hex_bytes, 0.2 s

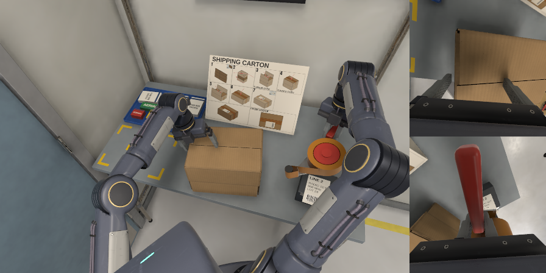R 336 715 510, -9 98 -19, 71 -7 -70, 22. L -95 779 549, 27 96 -4, 95 -27 -13, 109. Base. Camera 1832, -8 79 60, 99 10 0

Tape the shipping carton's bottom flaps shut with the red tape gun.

7BC81166B88B8EEB13FF7800800800800800800025800800800
